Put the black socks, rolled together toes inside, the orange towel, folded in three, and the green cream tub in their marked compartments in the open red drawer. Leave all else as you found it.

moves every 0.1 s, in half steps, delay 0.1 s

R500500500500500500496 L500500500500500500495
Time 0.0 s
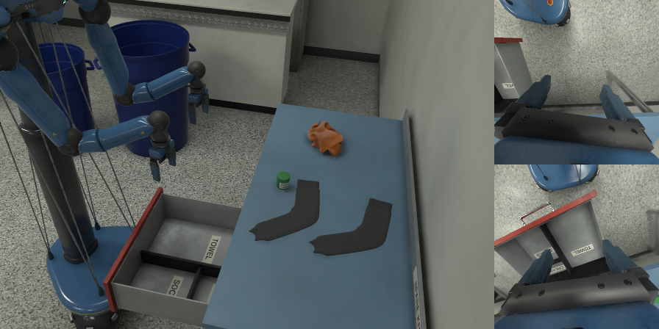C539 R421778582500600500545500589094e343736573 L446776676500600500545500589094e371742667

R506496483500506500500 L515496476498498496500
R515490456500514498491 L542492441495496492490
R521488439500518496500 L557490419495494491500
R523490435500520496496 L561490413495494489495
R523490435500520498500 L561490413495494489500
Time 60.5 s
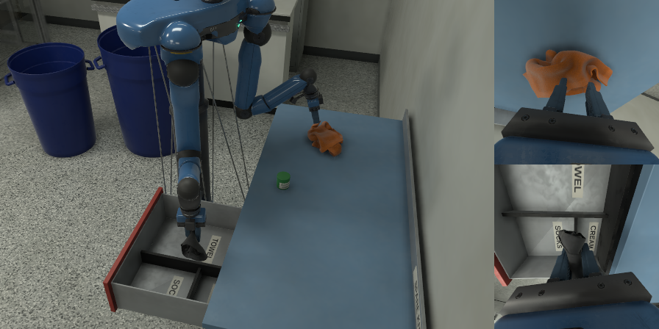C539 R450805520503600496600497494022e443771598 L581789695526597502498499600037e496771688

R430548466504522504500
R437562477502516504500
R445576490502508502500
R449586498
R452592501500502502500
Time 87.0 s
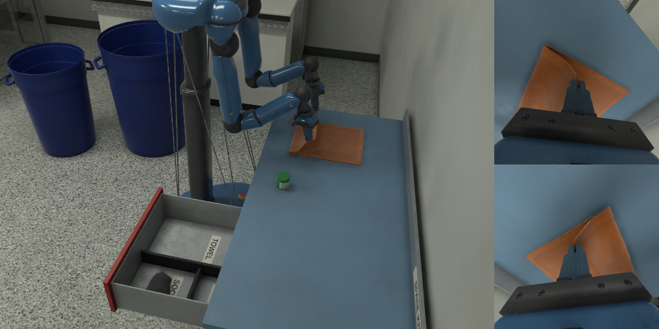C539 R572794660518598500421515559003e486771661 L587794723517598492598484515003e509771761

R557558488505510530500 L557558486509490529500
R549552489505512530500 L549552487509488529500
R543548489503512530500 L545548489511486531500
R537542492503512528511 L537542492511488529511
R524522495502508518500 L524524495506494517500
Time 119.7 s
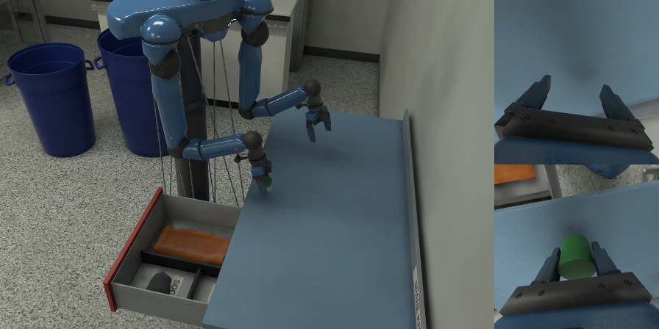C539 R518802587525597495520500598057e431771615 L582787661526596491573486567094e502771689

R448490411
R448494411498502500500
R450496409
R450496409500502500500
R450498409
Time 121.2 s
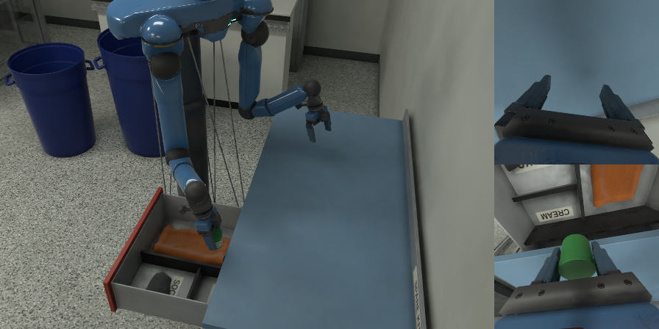C539 R470804516525597494523500597056e432768594 L582787661526596491573486567094e502771689

R449532439
R465548454
R483566470
R496582484
R507592493
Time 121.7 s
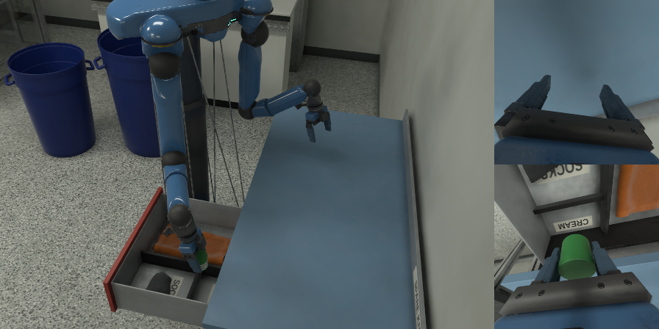C539 R460818502526597495523499597056e431765584 L582787661526596491573486567094e502771689

R512596497
R512598499
R512594501
R510576501
R508560501
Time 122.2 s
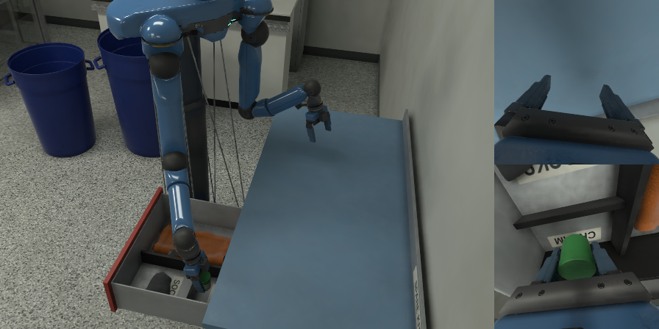C539 R462844501525597494523499597056e432763580 L582787661526596491573486567094e502771689

R506550499
R504546500
R504544500
R504540500
R502524502
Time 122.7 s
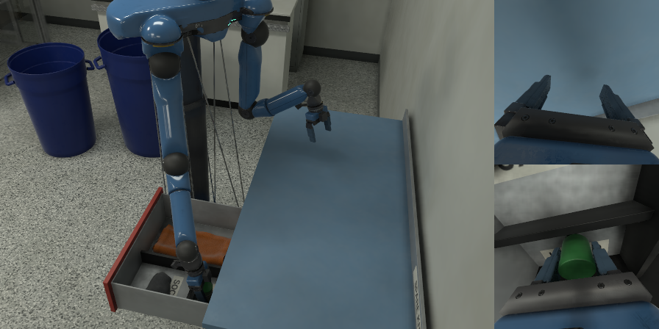C539 R464858501525597494523500597057e434759571 L582787661526596491573486567094e502771689

hold
hold
hold
R500500500500500500490
hold
hold
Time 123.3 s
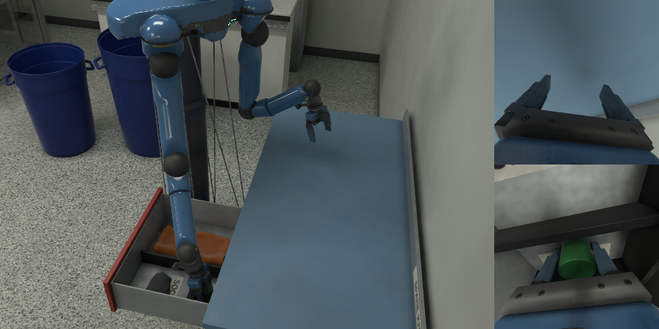C539 R464860501525597494524500597056e435756568 L582787661526596491573486567094e502771689

hold
hold
hold
R500500500500500500524
hold
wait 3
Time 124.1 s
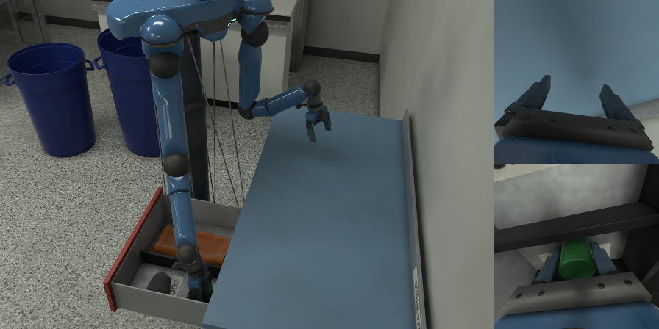C539 R464860501525597494524500597057e435756568 L582787661526596491573486567094e502771689

hold
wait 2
R500498500500500500503
hold
R496486500
R490462503
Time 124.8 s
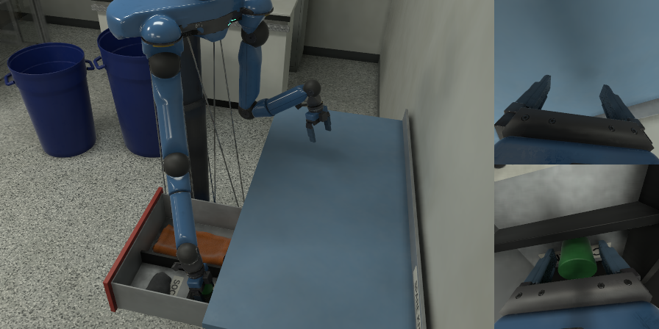C539 R464860501525597494524500597083e435756568 L582787661526596491573486567094e502771689

R485440506
R481428506
R477422509500500500503
R477414513
R475408515500500500503
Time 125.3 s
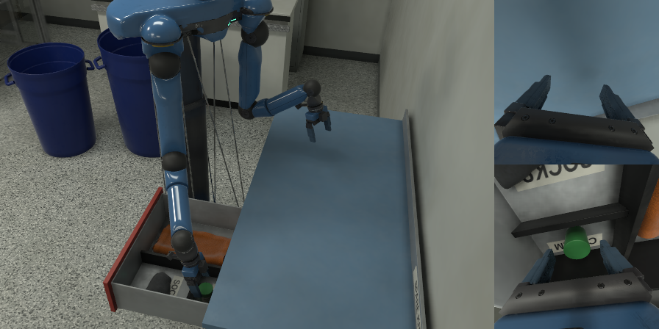C539 R459844502525597494524500597085e431764581 L582787661526596491573486567094e502771689

R474404517
R474402517502500500503
R474400517
R474400517500500500503
R474402517
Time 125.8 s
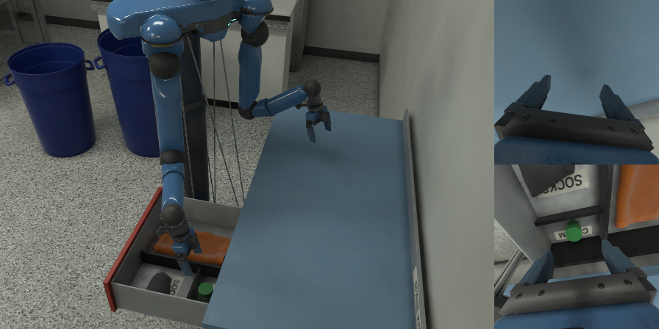C539 R452817507525597494524500597091e428767590 L582787661526596491573486567094e502771689

R478418517
R489456509
hold
R500500498
hold
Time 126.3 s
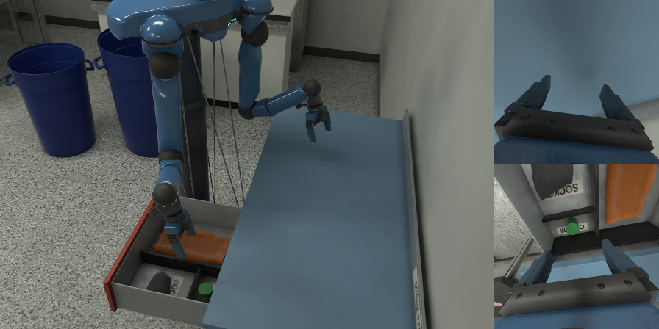C539 R448800510525597493524501597094e427767590 L582787661526596491573486567094e502771689

hold
hold
hold
hold
hold
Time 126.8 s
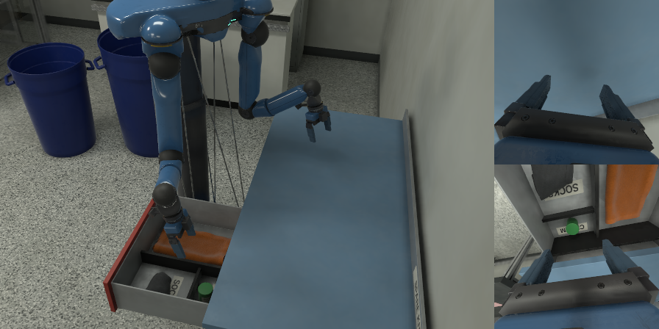C539 R448800510525597493524500597094e427767590 L582787661526596491573486567094e502771689

hold
hold
hold
hold
hold
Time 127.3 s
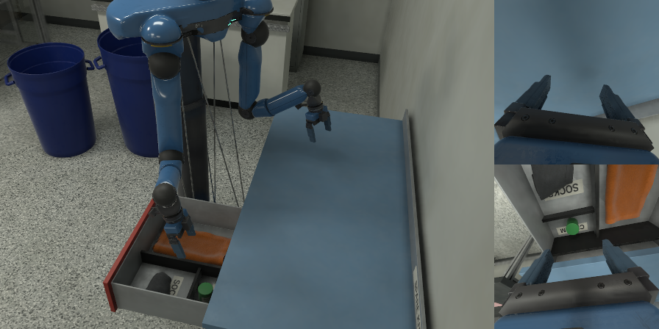C539 R448800510525597493524500597094e427767590 L582787661526596491573486567094e502771689

done
